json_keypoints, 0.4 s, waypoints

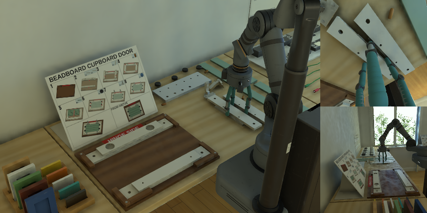R 458 -252 804, 0 0 -100, 0 -100 0, 79. Base. Camera -552 945 1906, 64 -50 -58, -62 -79 0
{"arm": {"points": [458.1, -252.8, 924.1, 458.0, -203.1, 804.3, 457.5, -301.8, 803.9]}, "base": [0.0, 0.0, 0.000]}

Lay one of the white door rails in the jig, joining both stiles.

{"arm": {"points": [458.3, -254.3, 924.1, 458.1, -217.0, 804.2, 457.8, -290.7, 803.9]}}
